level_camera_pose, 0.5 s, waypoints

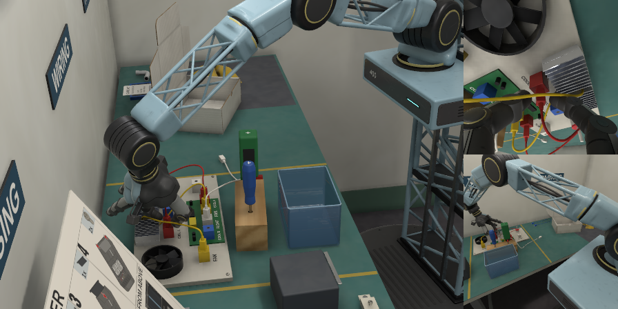R -190 827 1196, 11 91 40, -91 -7 41, 24, tips 0 -25 176, 30 124 157, 0 22 178, -30 125 157. Base. Camera 893, -2 49 87, 100 5 0
R453707549511591540409493541024t500500500i500500500m500500500r500500500 B500500500

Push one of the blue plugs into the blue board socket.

R452700548512591540410493544023i500501499
